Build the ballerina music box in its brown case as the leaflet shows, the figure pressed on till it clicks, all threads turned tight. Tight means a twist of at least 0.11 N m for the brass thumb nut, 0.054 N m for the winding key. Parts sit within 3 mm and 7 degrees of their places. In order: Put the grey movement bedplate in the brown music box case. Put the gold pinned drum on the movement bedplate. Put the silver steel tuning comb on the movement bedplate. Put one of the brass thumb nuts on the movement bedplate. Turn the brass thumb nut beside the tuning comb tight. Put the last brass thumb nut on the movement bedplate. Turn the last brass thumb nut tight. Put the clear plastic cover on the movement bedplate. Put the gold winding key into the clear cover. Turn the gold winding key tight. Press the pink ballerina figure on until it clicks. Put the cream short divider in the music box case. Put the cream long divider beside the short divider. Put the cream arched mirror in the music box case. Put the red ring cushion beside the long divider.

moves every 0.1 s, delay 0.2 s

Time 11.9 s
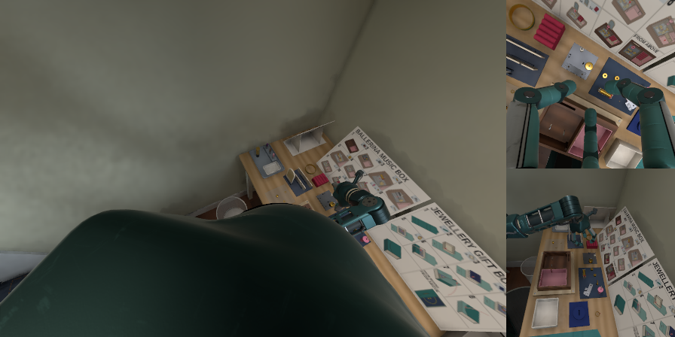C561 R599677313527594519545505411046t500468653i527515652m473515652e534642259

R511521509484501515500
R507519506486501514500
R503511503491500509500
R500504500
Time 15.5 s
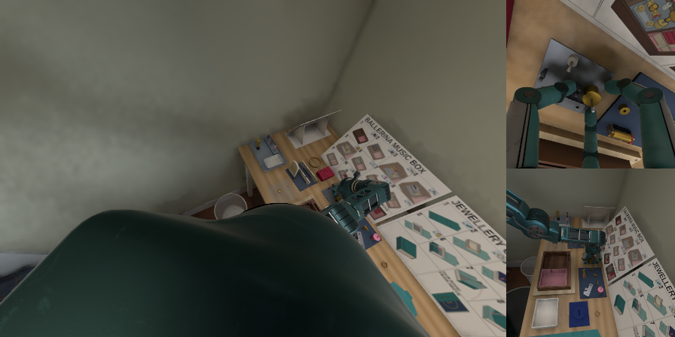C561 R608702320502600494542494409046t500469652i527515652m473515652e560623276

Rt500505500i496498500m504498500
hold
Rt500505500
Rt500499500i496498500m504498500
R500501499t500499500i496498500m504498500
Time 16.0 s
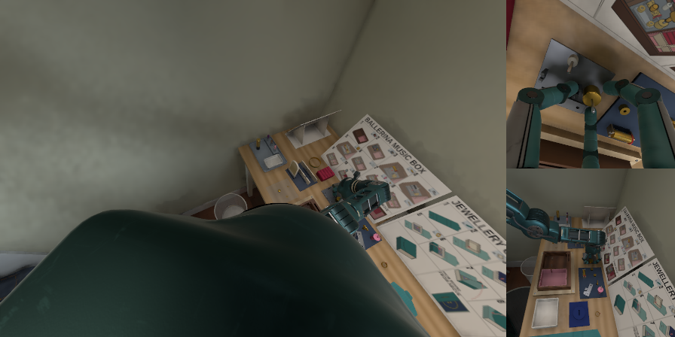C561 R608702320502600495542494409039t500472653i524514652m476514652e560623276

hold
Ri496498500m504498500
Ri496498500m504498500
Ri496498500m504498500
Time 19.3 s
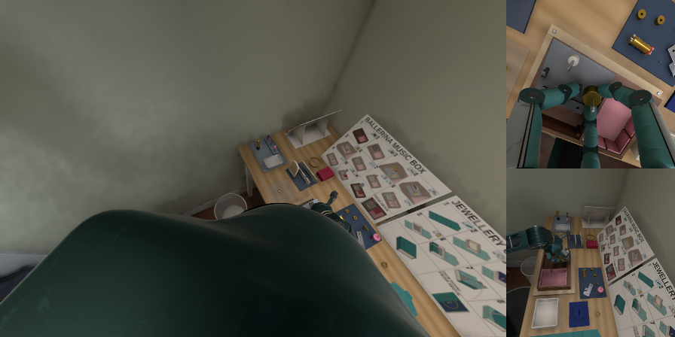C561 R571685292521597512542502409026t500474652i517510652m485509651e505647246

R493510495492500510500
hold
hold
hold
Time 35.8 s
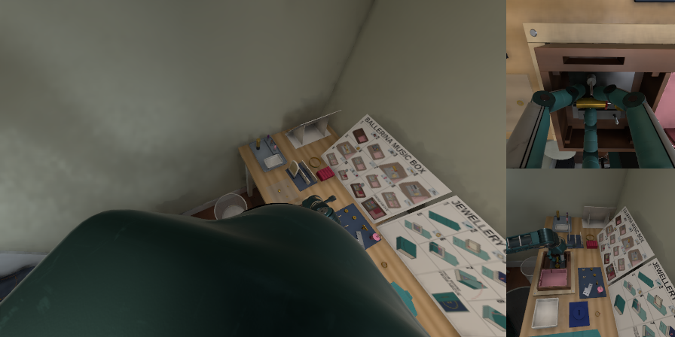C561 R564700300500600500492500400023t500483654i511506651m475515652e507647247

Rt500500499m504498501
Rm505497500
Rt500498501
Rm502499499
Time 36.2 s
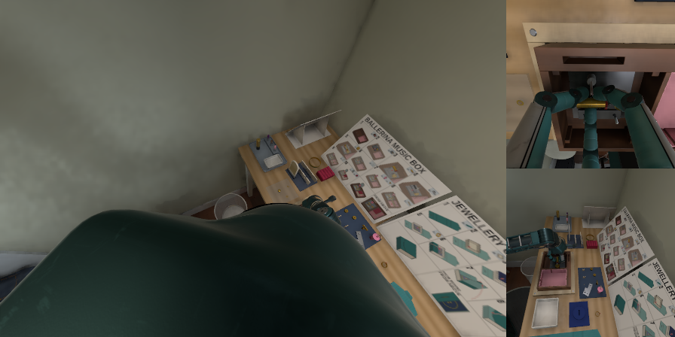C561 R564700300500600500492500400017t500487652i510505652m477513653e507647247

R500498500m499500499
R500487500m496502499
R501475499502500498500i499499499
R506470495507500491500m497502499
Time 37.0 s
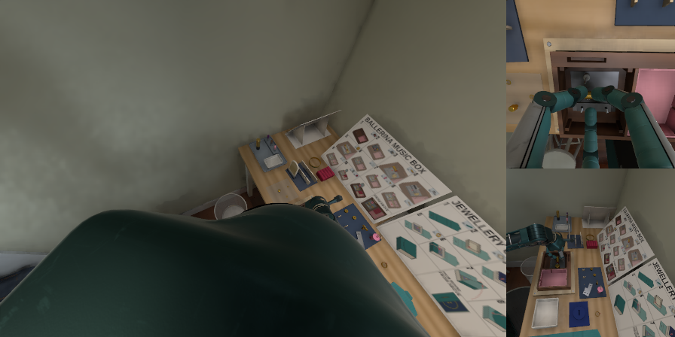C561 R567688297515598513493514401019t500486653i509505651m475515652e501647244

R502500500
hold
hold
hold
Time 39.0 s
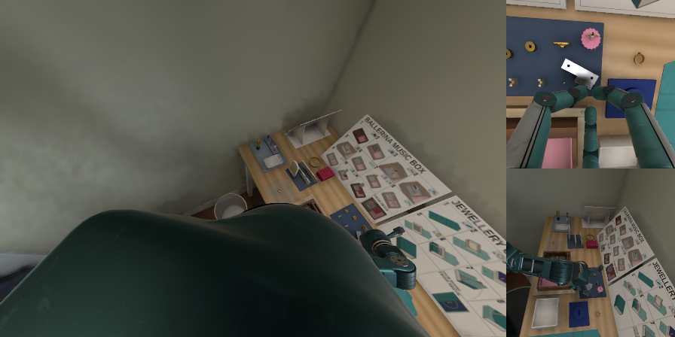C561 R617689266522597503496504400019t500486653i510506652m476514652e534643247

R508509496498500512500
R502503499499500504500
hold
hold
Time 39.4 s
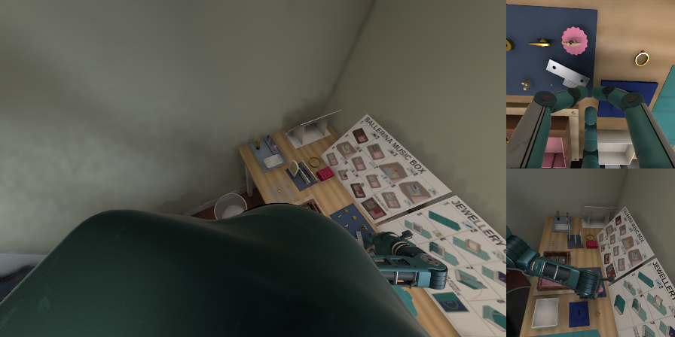C561 R621693263499600498496498400019t500486653i510506652m476514652e554633247

hold
hold
Rt500495499i497498500m504498501
Rt500493500
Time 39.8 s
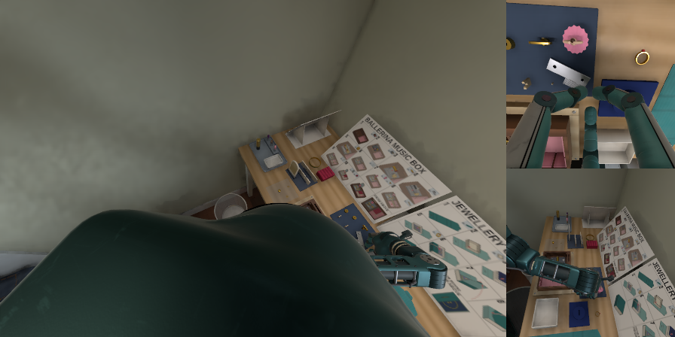C561 R621693263500600498496498400019t500486653i510506652m476514652e555633247

Rt500487504m504498501
Rt500487504m504498501
Rt500487503m504498501
Rt500487502m504498500
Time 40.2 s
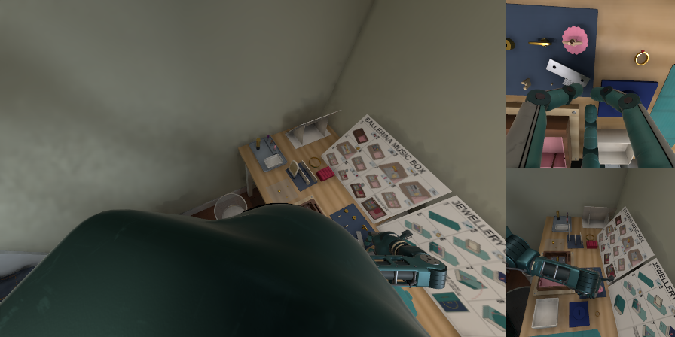C561 R621693263500600498496498400021t500476655i507504652m480512653e555633247

Rt500487501m504498500
Rt500486501m504498500
Rt500486500m504498500
Rt500486500m505497500
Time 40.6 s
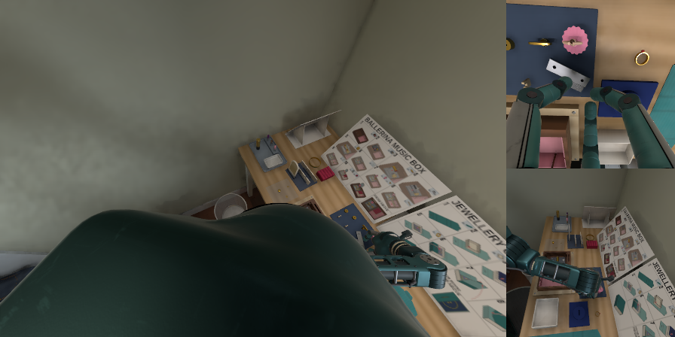C561 R621693263500600498496498400028t500460657i507504652m484509654e554633247

Rt500486499m505497499
Rt500486499m506497499
R500501500t500486498
R500503500t500486497m503498499
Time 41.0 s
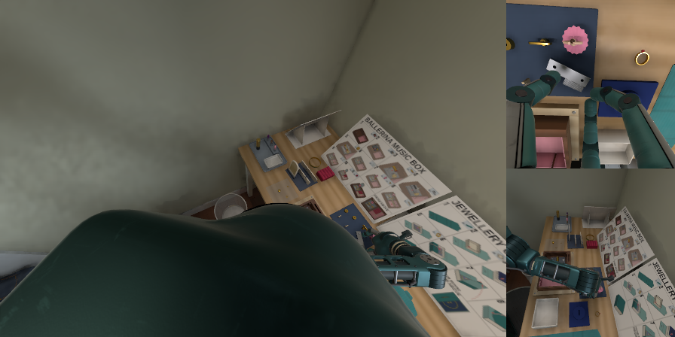C561 R621693263500600498496498400036t500442657i507504652m489506654e555633247

R499505500t500487497
R499505500t500491498
R499506500t500494499
R500506500500499500500t500496499
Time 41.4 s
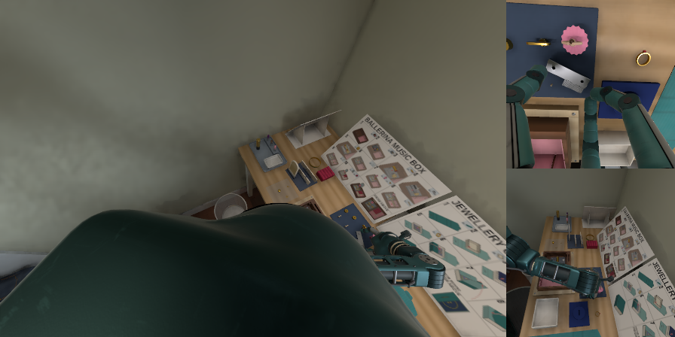C561 R621694263500600498496498400045t500425654i507504652m492505653e555633247

R500506500t500496499
R500505500t500496499
R500505500
R500506500t500497500
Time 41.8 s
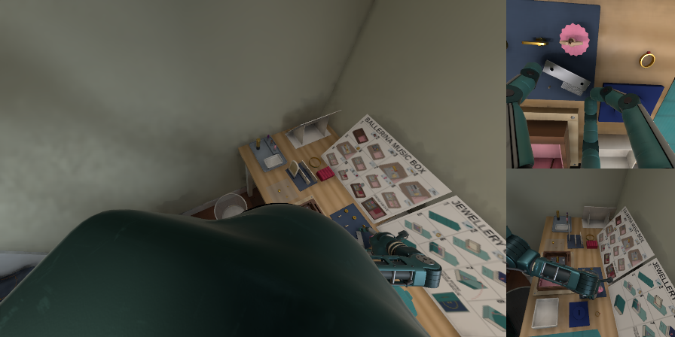C561 R621697263500600498497498400049t500420653i507504652m492505653e555633247

R500506500t500497500
R500506500t500497499
R500506500t500497499
R500506500
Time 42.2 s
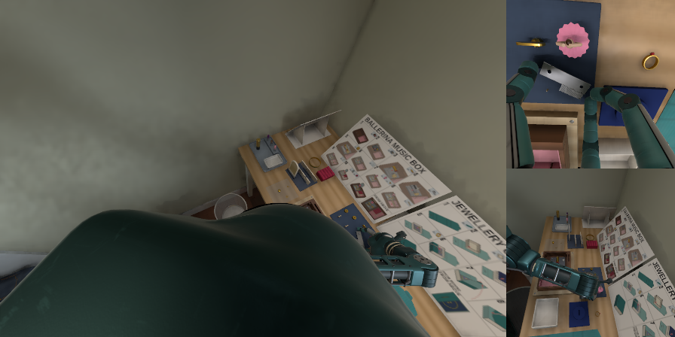C561 R621699263500600498497498400051t500416652i507504652m492505653e555633247

R500505501
R499505501
R500504500
hold
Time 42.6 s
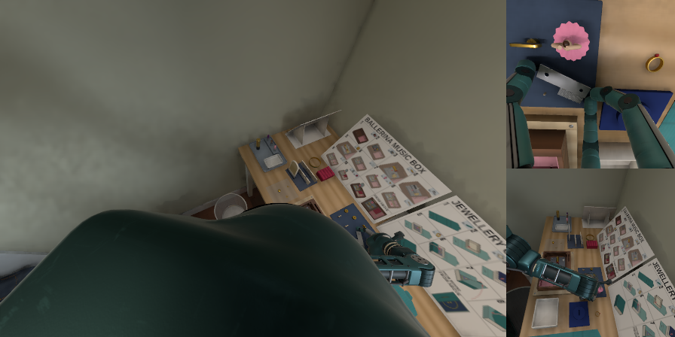C561 R621702263500600498497498400053t500413651i507504652m492505653e555632247

R500500500
Rm501499499
hold
hold
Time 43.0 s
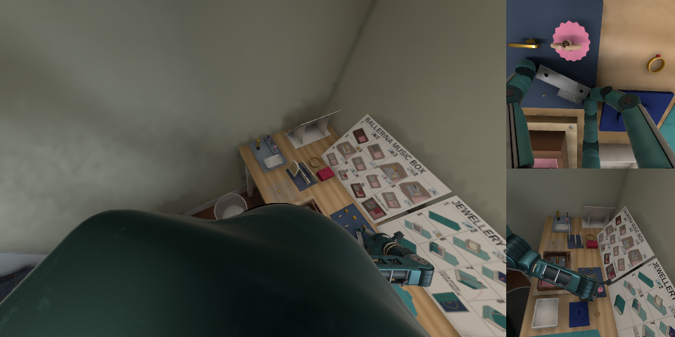C561 R621702263500600498497498400053t500413651i507504652m492504653e556632247

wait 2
Rt500516501i497498500m503498500
Rt500518501m504498500
hold
Rt500516502i492495495m508495495
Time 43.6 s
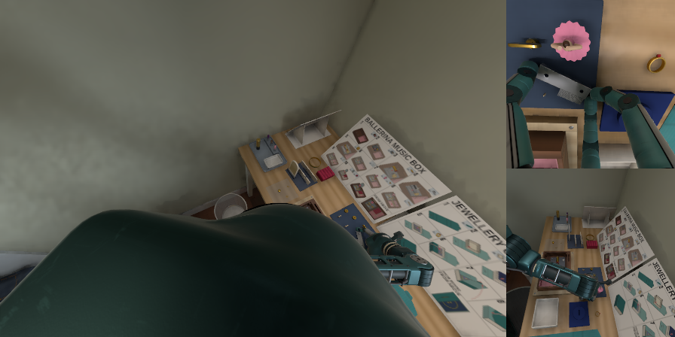C561 R621702263500600498497498400048t500419652i507504653m493504653e556632247

Rt500523503i484491489m515491489
Rt500528503i479488483m521488483
Ri480488484m520488484
Ri480489485m520489485
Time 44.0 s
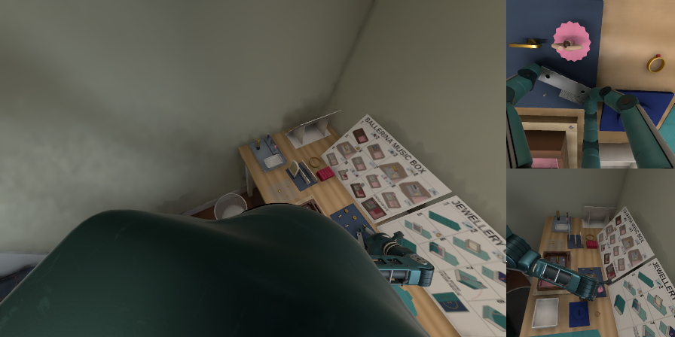C561 R621702263500600498497498400046t500421650i506504653m494504653e556632247

R500500500i481489486m519489486
R500496500e501495500
R500489500e501487500
R500480500e501480500
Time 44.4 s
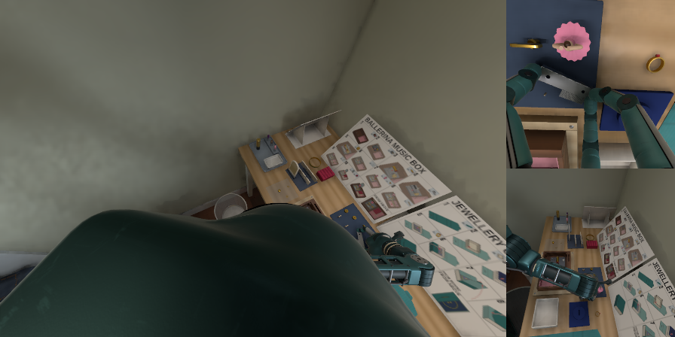C561 R621702263500600498497498400044t500422650i506503652m494503652e556632247

R500474500e500478500
R499471500e500478500
R499473500e500478500
R500477500e501477500
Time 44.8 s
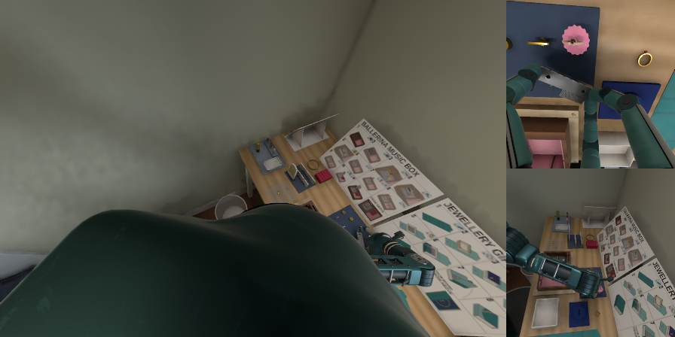C561 R621701263500600498497498400044t500422650i506503652m494503652e555633247

R501480500e502477500
R501483500e502477500
Re502485500
R499497500
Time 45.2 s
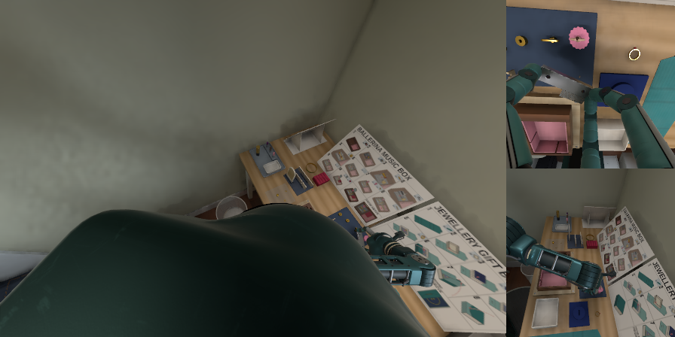C561 R621701263500600498497498400044t500422650i506503652m494503652e555634247

hold
hold
hold
R491493504501496493500
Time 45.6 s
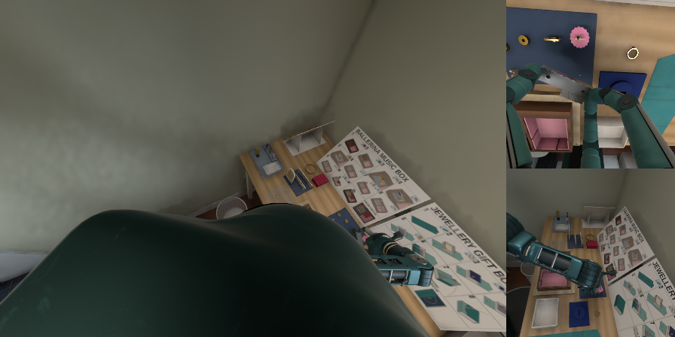C561 R621702263500600498497498400044t500422650i506503652m494503652e555632247

R481487509503492485500
R471487513503484479500
R469490514502477476500
R470495513499473476500
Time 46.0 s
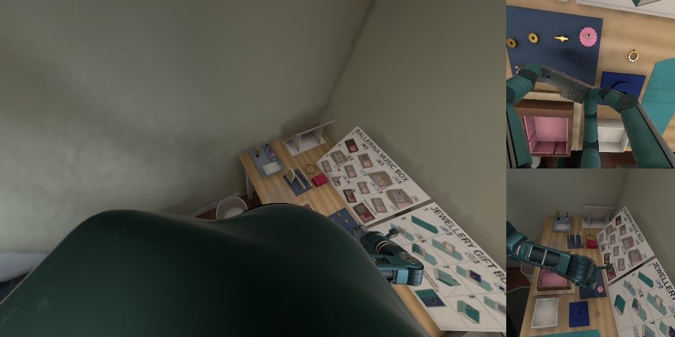C561 R616699265514599501505500400044t500422650i506503652m494503652e546638247

R474497512496471477500
R477498512493470480500
R478499511491469482500
R478500511488469484500
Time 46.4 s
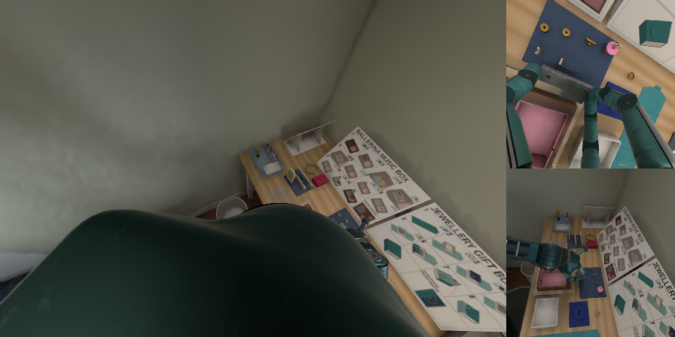C561 R606697271544589510541489410044t500422650i506503652m494503652e524646247

R478499510486469486500
R479499511484468489500
R480500510483468491500
R482500510482469492500
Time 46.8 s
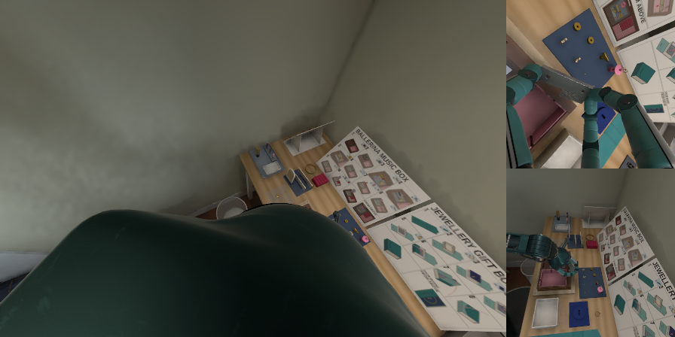C561 R597696276557580518571463440044t500422650i506503652m494503652e512647248

R482500510482470492500
R482500510481469493500
R481501509481469493500
R482501510482469492500
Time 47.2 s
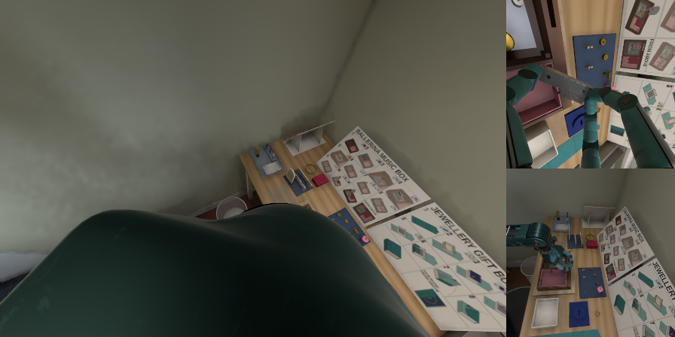C561 R589696280558578523582444488044t500422650i506503652m494503652e507647247

R482501510482469492500
R481502509482469492500
R481502509483469492500
R481503510483469492500
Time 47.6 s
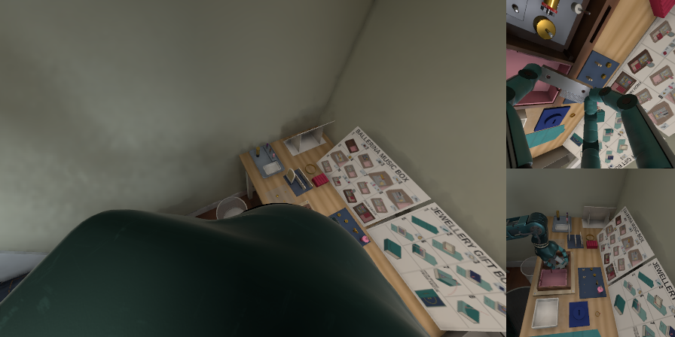C561 R582697284555579527568438539044t500422650i506503652m494503652e504647245

R482502511483469493500
R481503510482468496500
R481504511482468498500
R480505511482468501500
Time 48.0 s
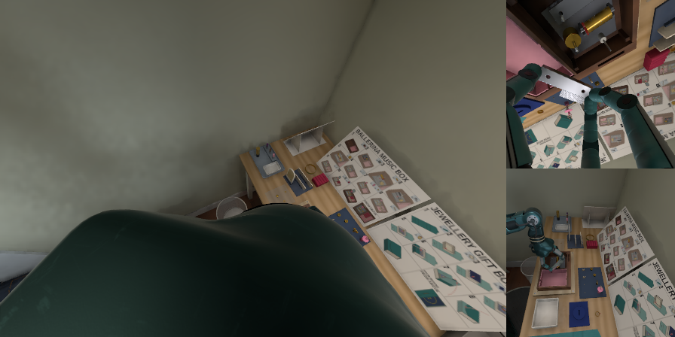C561 R573698288550581532535448578044t500422650i506503652m494503652e501647242

R480505512482469504500
R480506513482469508500
R479508513482470511500
R478512514483471514500
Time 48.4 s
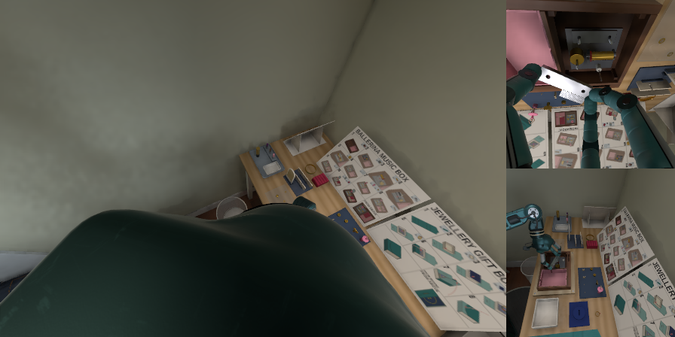C561 R565700293533590529495471596044t500422650i506503652m494503652e503647241

R479515514483475516500
R482516512486483514500
R486516509490491511500
R492511505495497506500
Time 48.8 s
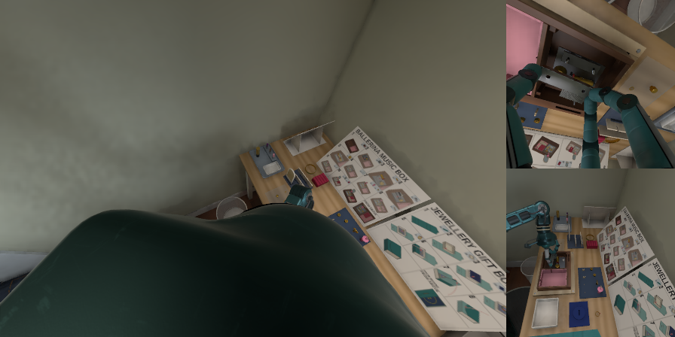C561 R555706298505599513462490592044t500422650i506503652m494503652e509647250

hold
hold
R500499499500500500500
hold
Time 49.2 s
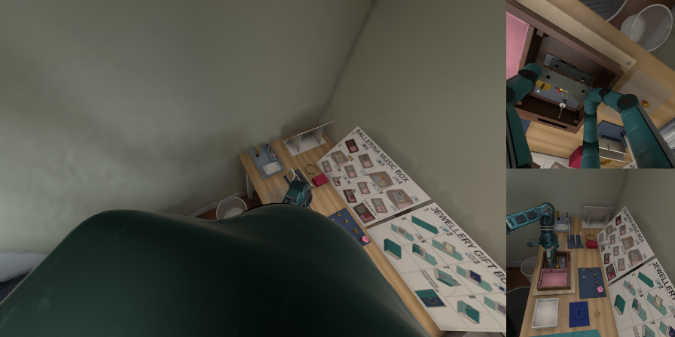C561 R552710300498600506458493590044t500422650i506503652m494503652e512647255

R500500500
R500502501
R501504500501501501500
R502505500501502501500
R502505500501502501500
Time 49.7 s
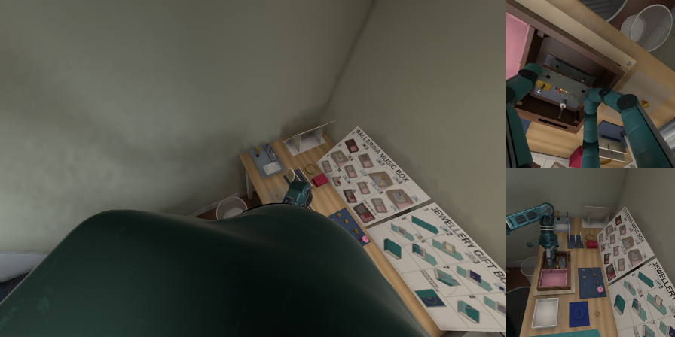C561 R552710300497600506458494590044t500422650i506503652m494503652e512647255

R501504501
R500505500
R500505500
R500505500
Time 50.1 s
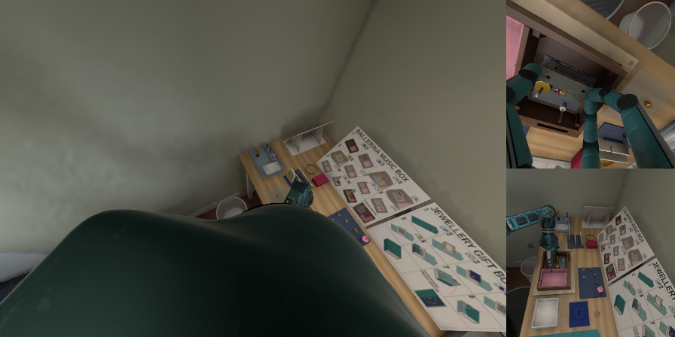C561 R552712300496600508460492591044t500422650i506503652m494503652e513646256

R500505500
R500505500
R500505500
R500505500
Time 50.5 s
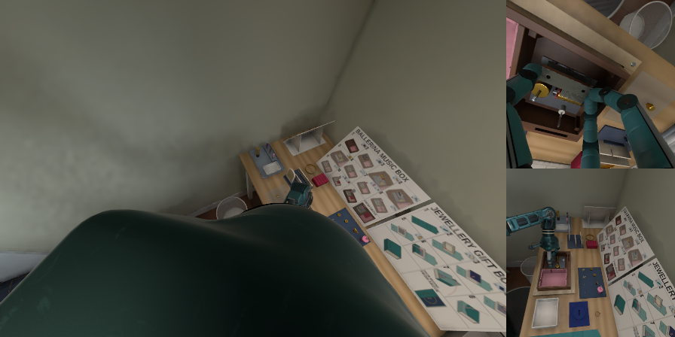C561 R553714300496600508460492591044t500422650i506503652m494503652e513646256

R500505499
R500505499
R499505500
R499505500
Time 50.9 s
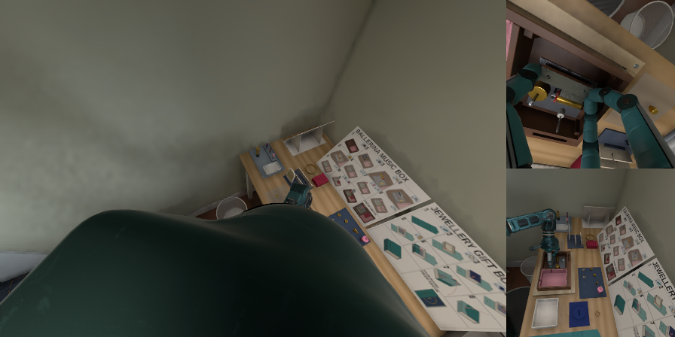C561 R552717300496600507460492591044t500422650i506503652m494503652e513646256

hold
hold
R500500500
hold
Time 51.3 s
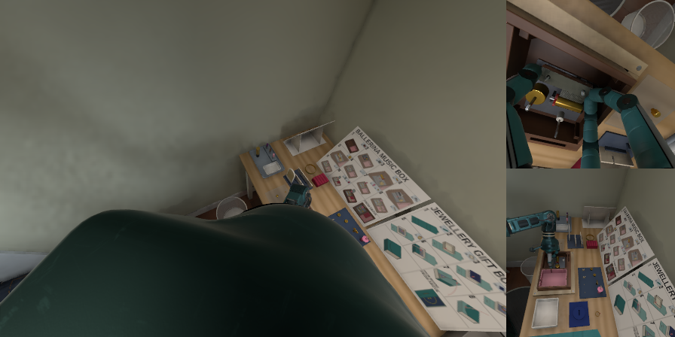C561 R552718300496600508460492591044t500422650i506503652m494503652e513646257

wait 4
Rt500496500i505503501m496503500
hold
Rt500495500
Rt500494499
Rt500494499i505503501m500500501
Rt500497499i506503501m501500500
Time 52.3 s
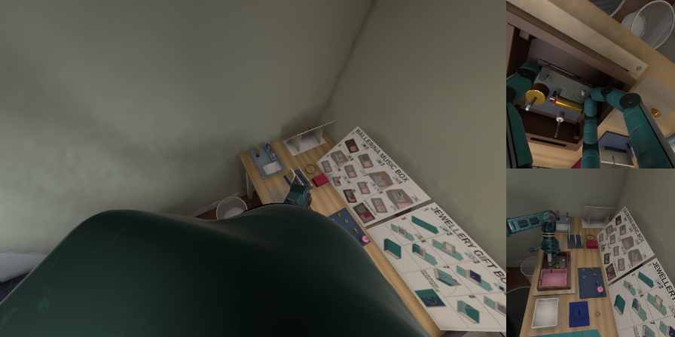C561 R552718300496600507460492591052t500418650i508505652m491505652e513646257

hold
Ri507504502
Rt500497499i507504503
Rt500495498m501499500
Rt500493497i505503503
Rt500491497i504502503
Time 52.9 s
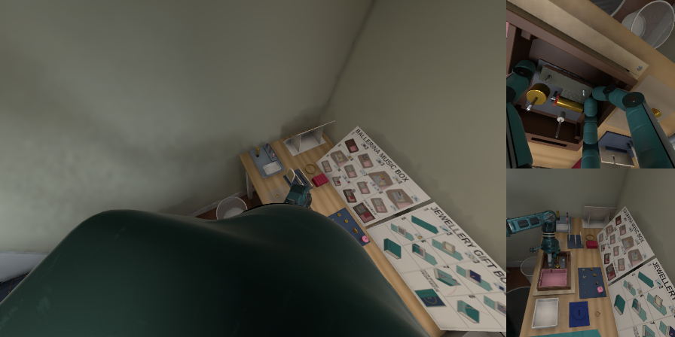C561 R553718300496600508460491591056t500414649i511506652m491505652e513646257

Rt500490496
R499497500t500490495i503502502
R500494500t500489494
R500491500
R500490499t500502501m499500500
R500490498t500505502i502501501
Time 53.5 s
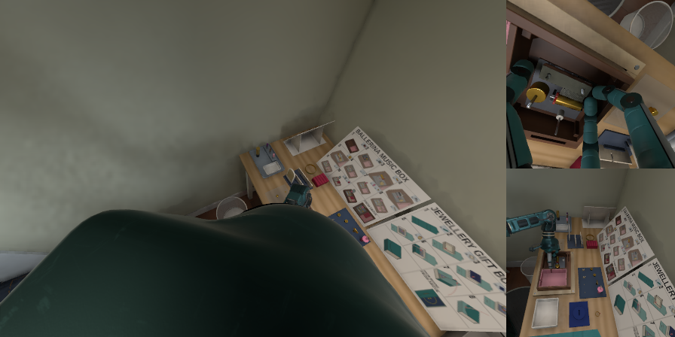C561 R552717300496600508459491591057t500412648i511506654m492505652e513646256

R501491498t500507503
R501494500
Rt500503501m499501500
Rt500503501
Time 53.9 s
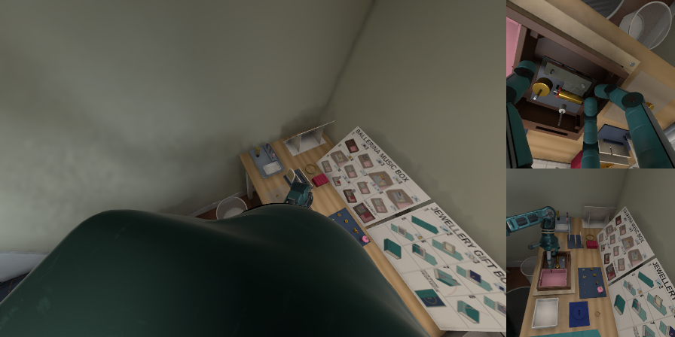C561 R552713300496600508460492591057t500416650i514508655m491505652e513647256

hold
R500496500502501498500t500519502i503502498m493504501
R502485499507505493500t500523501
R504475498513510488500t500524500
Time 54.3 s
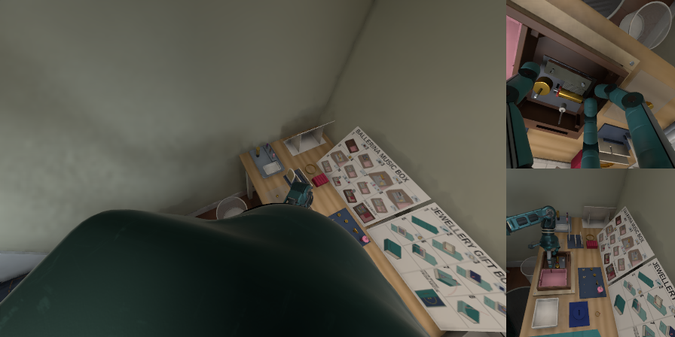C561 R552713300496600508460492591055t500420652i514508655m490506652e513646256

R507472498517518485500t500517499m497502500
R510474499519525486500t500513500
R514479500520528489500t500512500
R518483501521530493500t500512501
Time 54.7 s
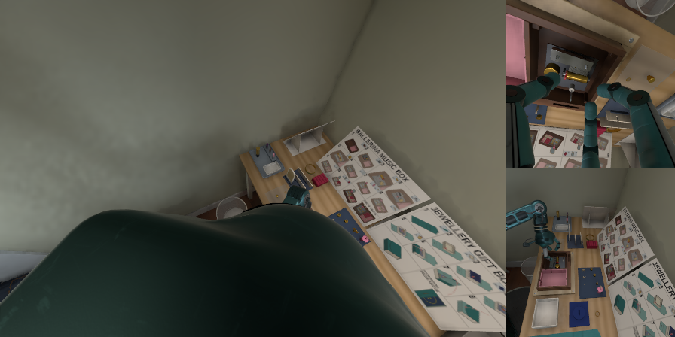C561 R555703300517595525475479595043t500448652i517510653m484509653e508647247

R520486502520531497500t500512500
R520488502519531501500t500512500
R521490502519531504500t500513500
R521491502518531507500t500513500
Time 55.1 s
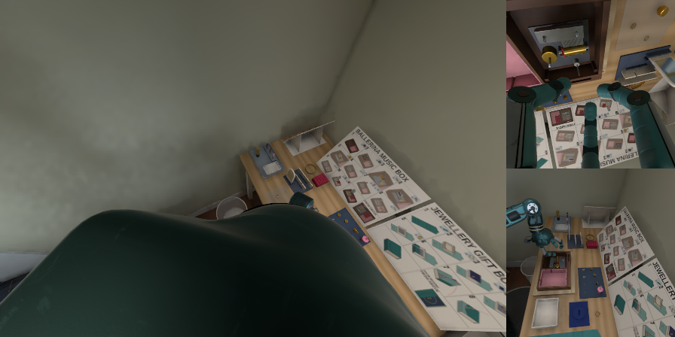C561 R563695301539584539513453587034t500463653i517510653m483510653e503647242

R521492502517531511500t500512500
R521494502516531513500t500502499i495497498m505497498
R522496502516531513500t500499500i500500499m500500499
R522497502516530513500t500502500m499500500
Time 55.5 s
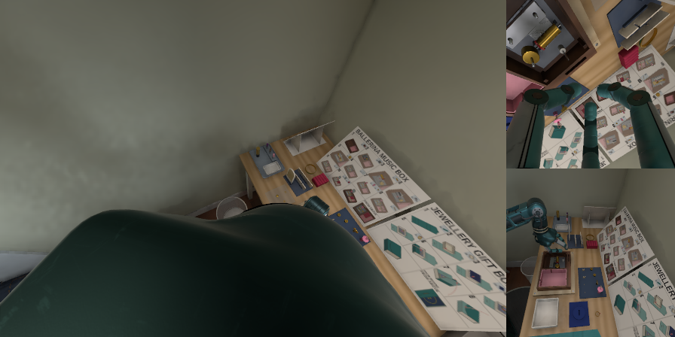C561 R572692302547579540554439558024t500478653i517510653m483510653e505647245

R522497502517530513500
R521497502517530513500t500504500i501501501
R521498502516530513500
R522498502516530513500
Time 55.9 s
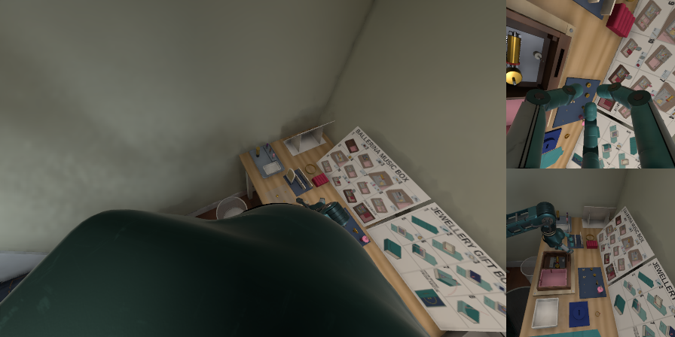C561 R581690303549579537581443513022t500480653i516509652m484509652e511647249

R523499502514530515500
R524500502512530517500
R525500503508530519500
R525500503505530521500
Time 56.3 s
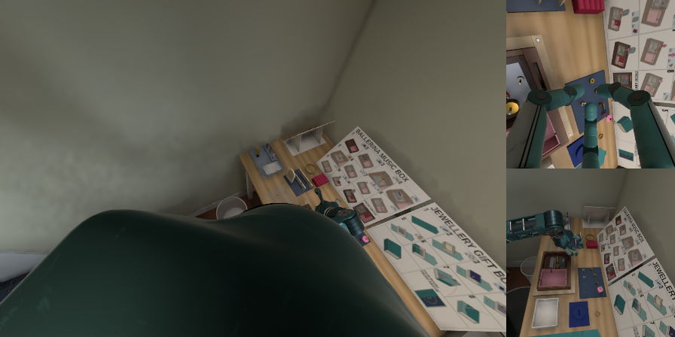C561 R591690303548582532586463465022t500481653i517510653m484510652e517646252

R527501503501529522500
R528502504498527524500
R530503504494525525500
R531504504491522524500
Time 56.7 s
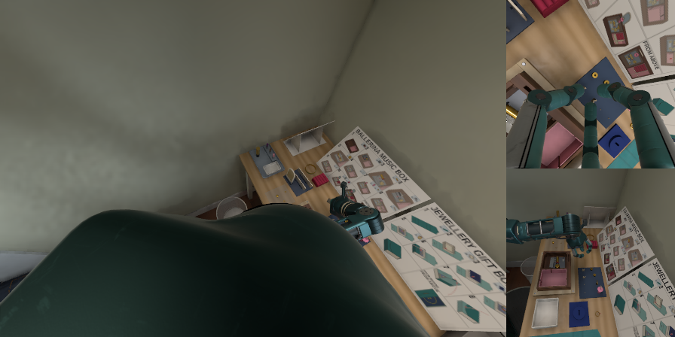C561 R601691304532593519570490429022t500481653i517510653m484510652e531643256

R529505503491515520500
R523506503492508515500
R511504501
R502501500
